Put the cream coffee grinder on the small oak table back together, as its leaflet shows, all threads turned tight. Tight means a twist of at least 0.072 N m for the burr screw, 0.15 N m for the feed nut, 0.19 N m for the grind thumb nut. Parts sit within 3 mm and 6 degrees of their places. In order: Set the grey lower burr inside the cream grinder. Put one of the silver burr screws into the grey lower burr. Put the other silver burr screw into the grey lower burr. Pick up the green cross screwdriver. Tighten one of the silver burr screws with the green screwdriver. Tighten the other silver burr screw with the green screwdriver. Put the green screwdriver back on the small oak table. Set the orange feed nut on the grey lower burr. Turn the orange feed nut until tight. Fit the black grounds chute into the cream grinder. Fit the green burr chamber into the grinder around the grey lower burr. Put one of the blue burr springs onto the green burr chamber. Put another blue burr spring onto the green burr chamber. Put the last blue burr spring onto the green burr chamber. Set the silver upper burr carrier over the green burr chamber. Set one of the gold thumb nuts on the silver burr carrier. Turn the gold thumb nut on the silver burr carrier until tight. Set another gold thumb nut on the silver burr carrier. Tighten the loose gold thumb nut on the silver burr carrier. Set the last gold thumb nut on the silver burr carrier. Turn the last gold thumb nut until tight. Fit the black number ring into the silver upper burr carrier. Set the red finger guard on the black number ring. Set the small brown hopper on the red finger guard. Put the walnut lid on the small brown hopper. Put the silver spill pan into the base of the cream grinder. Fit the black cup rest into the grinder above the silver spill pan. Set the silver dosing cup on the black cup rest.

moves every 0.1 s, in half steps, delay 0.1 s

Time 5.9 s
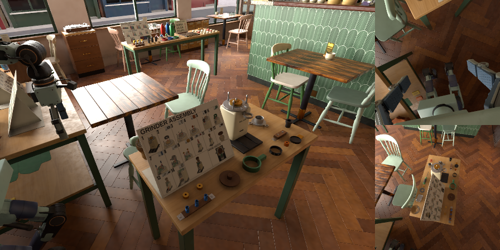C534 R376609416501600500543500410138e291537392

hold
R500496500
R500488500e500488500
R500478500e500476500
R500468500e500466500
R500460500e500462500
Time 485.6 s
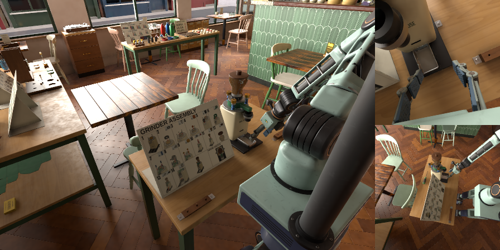C534 R585662465484591538592500538079e630525403

R590504531502570496500
R594504532506568494500e530534496
R598504533510568494500e531542497
R601502527513568493500e524540502
R600500522513568493500e518536505
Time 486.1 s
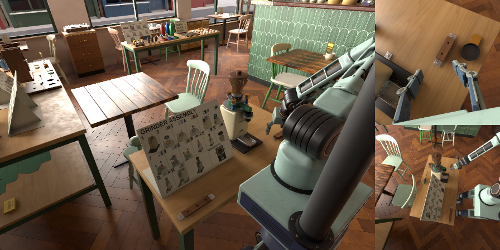C534 R611663473514590542596498473079e638533400

R594498515515566492500e513534509
R587500508515562492500e512534511
R562510504513544493500e509534514
R534522500507524495500e506532514
R514518499504510497500e504524509
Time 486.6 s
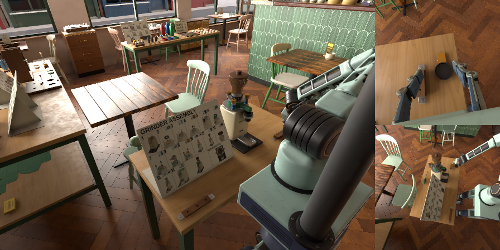C534 R635663476542583537566500425079e642542402

hold
hold
hold
R499514497498502499500
R499528493
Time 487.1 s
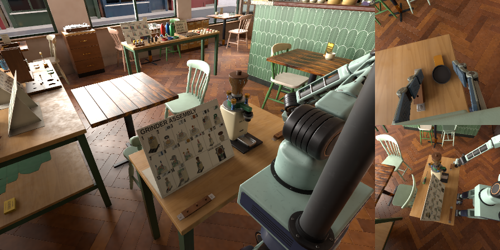C534 R636666476545582536562501422079e643545403

R501534494
R500532496e504530509
R499526497e507526504
R500518500500500500500
R500510500
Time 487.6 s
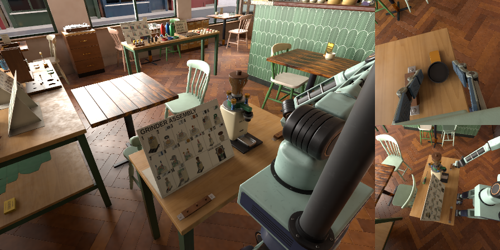C534 R636674475545582535561500421079e644552405

hold
hold
R500498500500500500470
hold
R500500500
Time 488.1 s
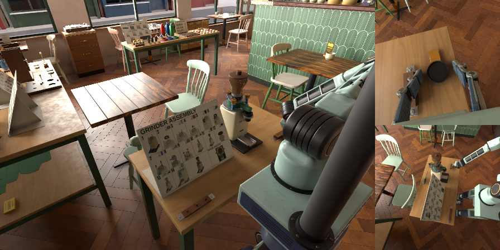C534 R636675475546582535561500421078e644553406

hold
hold
hold
hold
hold
R499480502500498500490
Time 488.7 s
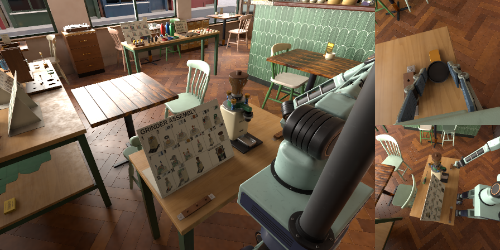C534 R636675475546582535561500421056e644553406

R491462504500492500500
R467460510503472504500e503462474
R444468515504448505500e507468465
R425472508505436503500e509468462
R412472498504430502500e507468461
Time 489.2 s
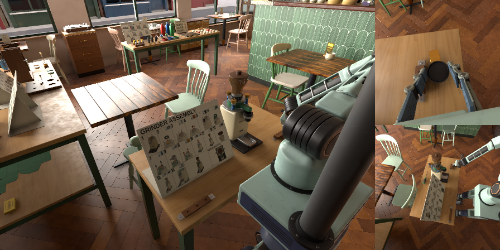C534 R630667477535582545577502436056e644545401

R406476485502430501500e507470463
R403482473501430503500e503472465
R405488462500430500500e503474470
R407492454498428499500e498476478
R411494450499430497500e495478484
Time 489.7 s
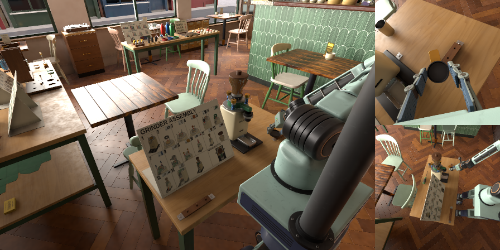C534 R604661471499581558600503497056e645537392

R415496447499432497500e493482492
R417498460499440497500
R425498480501450498500
R443498505501470498500
R463498523500488500500
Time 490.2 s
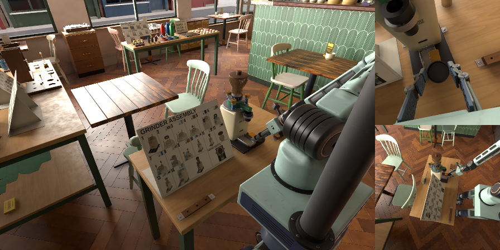C534 R581660460470582548585500553056e642533393

R481500519
hold
hold
hold
hold
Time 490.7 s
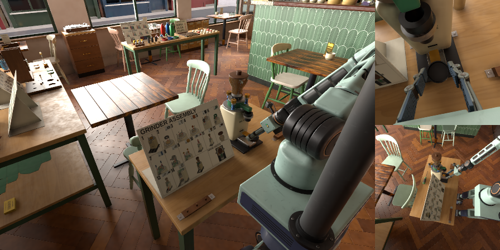C534 R576660464467582547582500558056e639532398

R498498504
R496498507
R494498511
R494500511502502501500
R493500508
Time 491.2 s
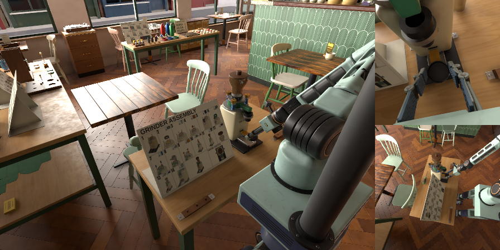C534 R575660465467582547582500558056e638532399

R494498506
R496498507
R497498505
R498500504
R496500503
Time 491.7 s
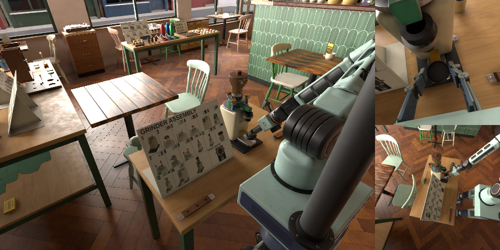C534 R574660467467582548582500557056e638532400

R495500504
R494500506
R495500509
R495500509
R493500508
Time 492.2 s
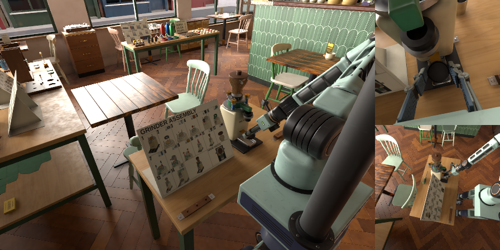C534 R572660469467582548582500557056e637533402

R493498510
R493498510
R495500509
R495500509
R493500510
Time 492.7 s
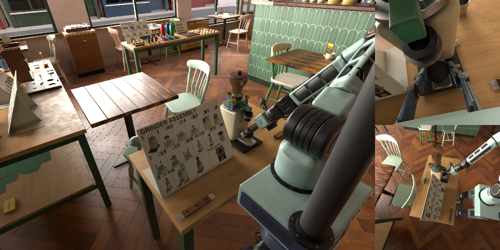C534 R571660471467582548582500557056e635532404

R493500510
R495500509
R496500507
R496500507
R494500506
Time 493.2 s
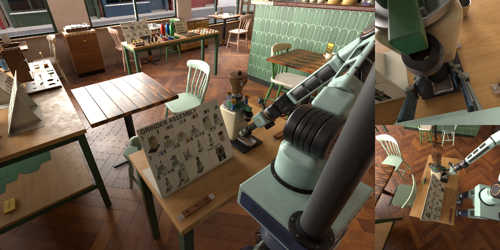C534 R569660473467582548582500557056e633532407

R497500505
R500500500
hold
hold
hold
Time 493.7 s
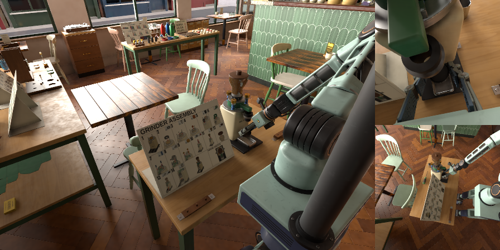C534 R569660474467582548582500557056e632533407

hold
hold
R500500500500500500510
R500498500500500500509
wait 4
R507484490
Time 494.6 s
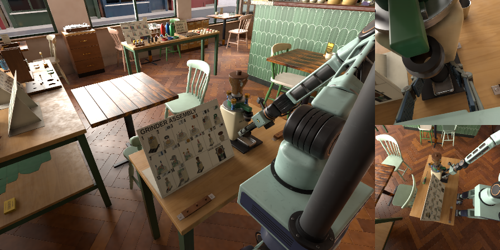C534 R569660474467582548582500557065e632532407

R516466483500500500505
R532462492500498500500
R547470510499494502500
R571486534498492499500
R587500549497488496500
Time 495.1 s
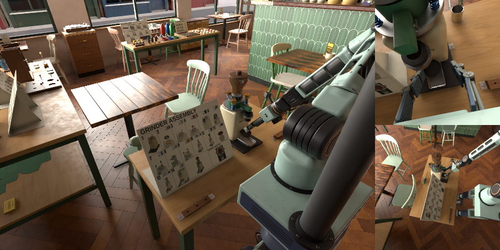C534 R577652474466582546580500559070e633525399

R585496562500482491500
R575486572502478488500
R543486589501482489500
R509492601500488496500
R484500605498494499500
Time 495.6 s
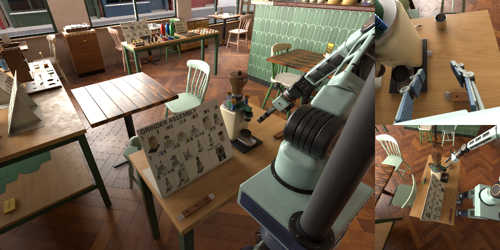C534 R595650494464584541569495572070e630526405

R469506604497498501500
R457508602497498501500
R450508598497498501500e438542573
R441506593497498501500
R432504588496498498500
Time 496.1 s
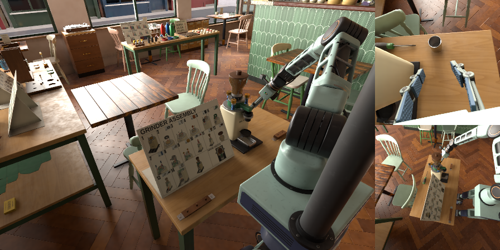C534 R584651522461585535566499575070e616538425

R427504581496498498500
R425504571499496497500
R445516548499498497500
R466524525
R488518509
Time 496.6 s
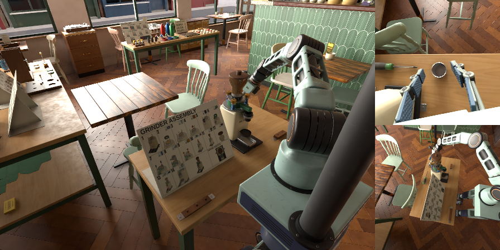C534 R567654540461587531564501577070e597552439

hold
hold
R500500500
R499502502
R499516502
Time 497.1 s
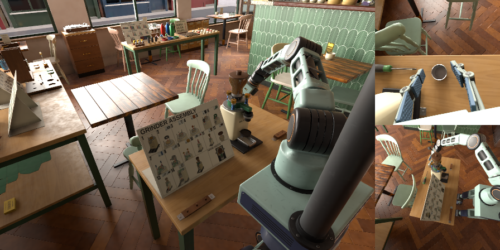C534 R566656540462587532564500577070e596554440

R497532501503498499500
R498542499
R500542500
R500542500
R500538500
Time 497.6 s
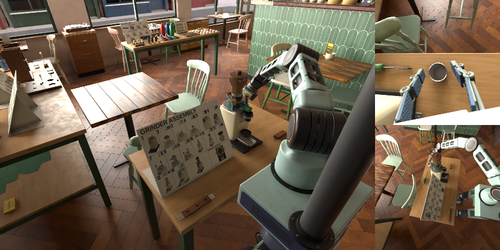C534 R566665540462586532563499577070e596559442

R500528500
R500520500
R500510500
hold
R500500500
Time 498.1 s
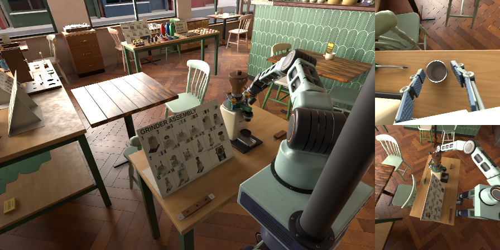C534 R565671540462586532563499577070e596565443

R500500500500500500470
hold
hold
hold
hold
hold
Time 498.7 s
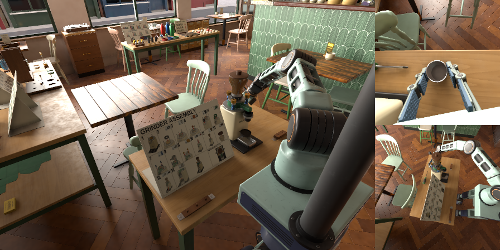C534 R565671540462586532563499577047e596565443

hold
hold
R503482499499500502490
R507464495
R531464476499502497500
R554476454500504496500
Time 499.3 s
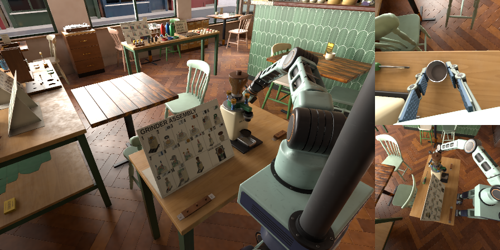C534 R566667540461586532564500577047e597562442

R566480436502504496500
R565480426503502495500
R560482419501500494500
R552482417501500494500
R543482412501500494500
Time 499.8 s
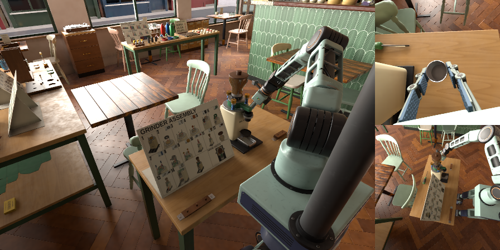C534 R583661522467587536566494575047e611543431

R536484408498500495500
R526484405
R518484403494500499500
R508486402493502501500
R493488403494504503500
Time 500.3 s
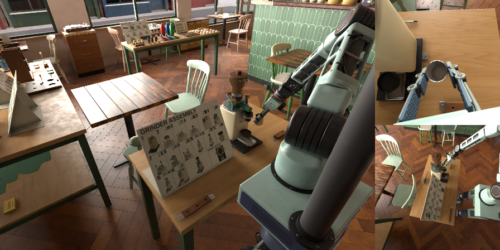C534 R592657497471589536566491574047e620527415

R475488407496510507500
R461486408498516508500
R452484413500520509500
R447484421501522512500
R448488454500518509500
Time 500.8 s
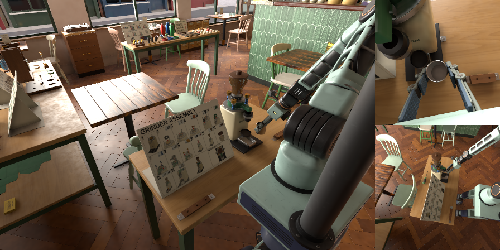C534 R585653471471588538575497566047e624517401

R450492491499510506500
R452496526498504504500
R460498544
R468500546
R476500537
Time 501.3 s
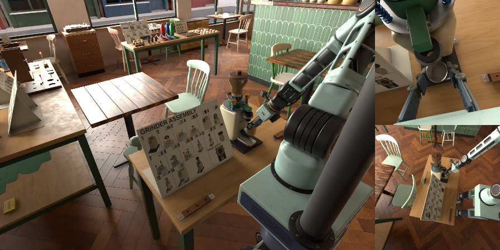C534 R572651470470587540581501558047e619515404

R485500519
hold
hold
hold
hold
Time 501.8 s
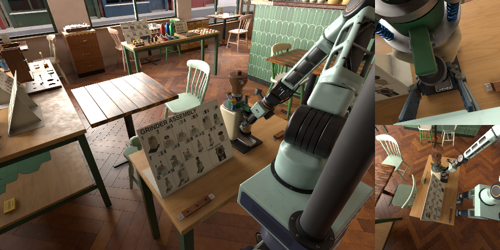C534 R568651475470586541581501558047e616516408

R501502498
R502506496501500498500
R501508498
R500510500
R502510501
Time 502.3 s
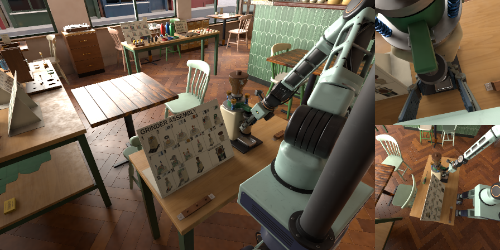C534 R568652474471587541581500558047e616517408

R502508501
R500506500
R498506499
R500506500
R500504500
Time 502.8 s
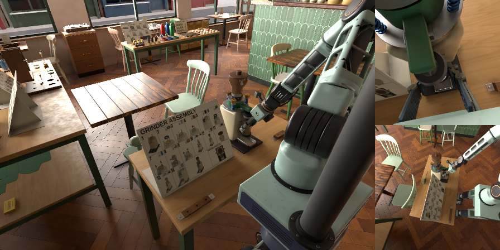C534 R568655474471587541581500558047e617519410

R500504500
R501504498
R500500500
hold
hold
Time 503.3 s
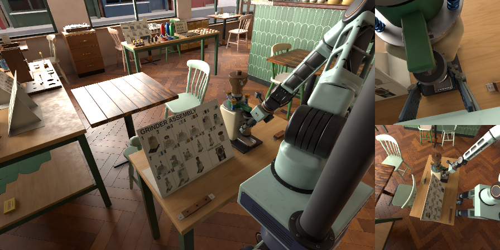C534 R568655474471586541581500558047e618519410

hold
hold
hold
R501500498500500500510
hold
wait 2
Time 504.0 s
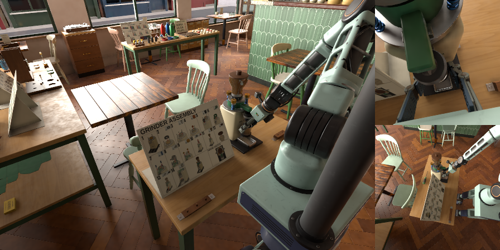C534 R569655474471587541581500558057e617519410

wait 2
R506480494
R511460488502500501500
R516450479
R520450472499500502540
R528458461497500501540
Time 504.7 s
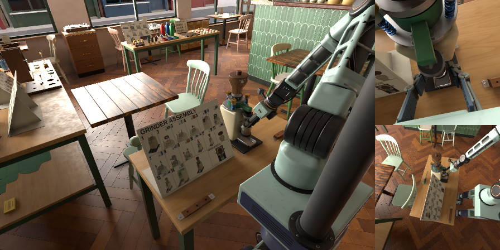C534 R571648471471586542581499558057e617513403

R539468448497500501540
R550484432500500500535
R553496422
R543500432
R526500452
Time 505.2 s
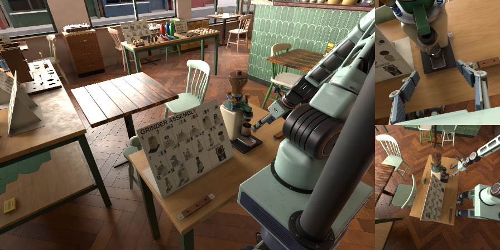C534 R582641455471587541582500558101e623506383

R511502476
hold
hold
hold
hold
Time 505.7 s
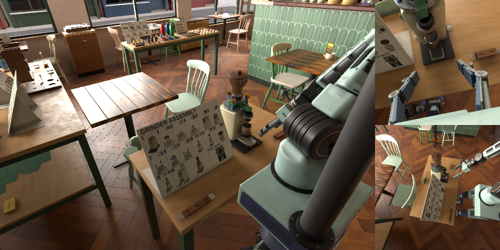C534 R586641449471586541581500558101e626506377

hold
hold
hold
hold
hold
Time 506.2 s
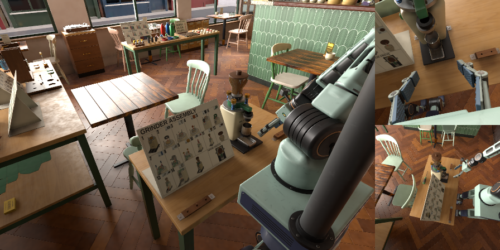C534 R586641449471587541581500558101e626506377

hold
hold
hold
hold
hold
